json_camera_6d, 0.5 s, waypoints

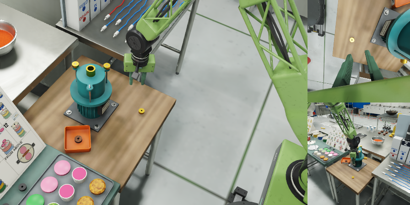R -68 -76 1337, -13 61 78, -99 -1 -16, 34. Base. Camera 1190, 12 -61 -78
{"arm": {"position": [-0.068, -0.076, 1.337], "rotation": [0.091, 0.790, -0.606, -0.988, -0.006, -0.156], "gripper": 0.034}, "base": [0.000, 0.000, 0.000]}

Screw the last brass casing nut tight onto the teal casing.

{"arm": {"position": [-0.049, 0.007, 1.433], "rotation": [0.598, 0.674, -0.434, -0.792, 0.412, -0.450], "gripper": 0.034}, "base": [0.000, 0.000, 0.000]}
